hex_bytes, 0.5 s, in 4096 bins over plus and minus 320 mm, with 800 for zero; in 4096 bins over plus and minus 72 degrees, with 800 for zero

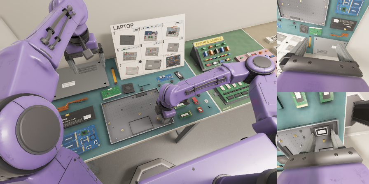R 135 688 298, 0 100 0, 33 0 -94, 52. L -177 424 386, 0 100 0, -95 0 -33, 94. Base. Camera 712, 2 84 54, 100 -2 0

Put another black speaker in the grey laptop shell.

8207DC7418018007F8725800800800800800800000800800800
